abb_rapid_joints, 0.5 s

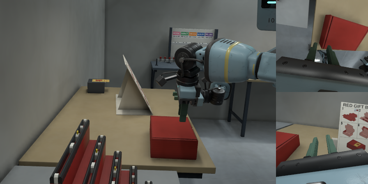R joints 90 70 -88 132 -35 -62 86, 552 -277 133, 100 8 0, 8 -94 32, 26. L joints 139 33 -103 76 116 -81 38, 605 171 184, -1 -26 -97, -5 -97 26, 29. Torso joints 337. Base. Camera 790 1085 484, -4 -97 -24, -100 3 4
T_ROB_R: MoveAbsJ [90.1,69.6,-88.4,132.5,-34.7,-62.0,85.9], vmax, fine, tool0;
T_ROB_R: g_MoveTo 25.5;
T_ROB_L: MoveAbsJ [139.5,32.9,-102.5,76.3,116.5,-81.4,38.1], vmax, fine, tool0;
T_ROB_L: g_MoveTo 29.4;
Set_torso [337.2];
Set_base [0.0,0.0,0.0];

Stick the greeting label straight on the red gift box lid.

T_ROB_R: MoveAbsJ [96.2,85.2,-85.0,122.0,-33.7,-28.0,73.2], vmax, fine, tool0;
T_ROB_R: g_MoveTo 29.5;
